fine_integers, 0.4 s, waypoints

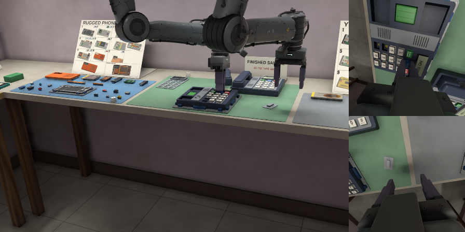R 272 -310 101, 0 0 -100, 0 -100 0, 71. L 319 -46 52, -17 -3 -98, 98 -1 -17, 13. Base. Camera -986 -480 494, 83 41 -38, 42 -91 -6
27198,-30976,10067,-31376,-77,-64,7102,31895,-4577,5160,-21495,-21435,2247,1295,0,0,0

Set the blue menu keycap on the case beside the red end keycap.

27208,-30980,10079,-31376,-77,-69,7102,31868,-4593,5141,-21495,-21435,2245,2795,-6,6,0
